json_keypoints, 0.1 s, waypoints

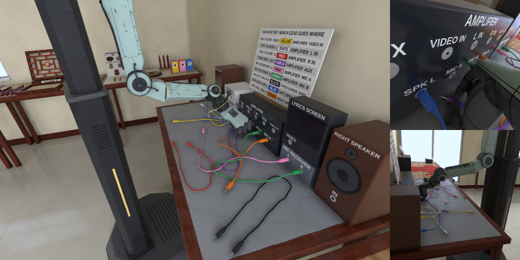R 501 -194 796, 29 4 -96, 14 -99 0, 0, tips 23 42 127, 25 66 129, 8 54 76, -13 52 67. Base. Camera -145 -803 1310, 45 75 -49, 84 -54 -6
{"arm": {"points": [465.9, -198.3, 910.5, 499.6, -183.8, 795.8, 502.4, -203.6, 795.9], "thumb": [23.4, 42.4, 127.1], "index": [24.9, 65.8, 129.1], "middle": [8.3, 54.1, 75.7], "ring": [-13.4, 51.5, 67.0]}, "base": [0.0, 0.0, 0.000]}

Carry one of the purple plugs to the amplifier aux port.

{"arm": {"points": [465.4, -197.9, 917.5, 498.8, -182.9, 802.8, 501.8, -203.0, 802.8], "thumb": [25.2, 60.5, 117.9], "index": [28.8, 50.1, 119.8], "middle": [8.3, 54.1, 75.6], "ring": [-13.4, 52.3, 66.8]}, "base": [0.0, 0.0, 0.001]}
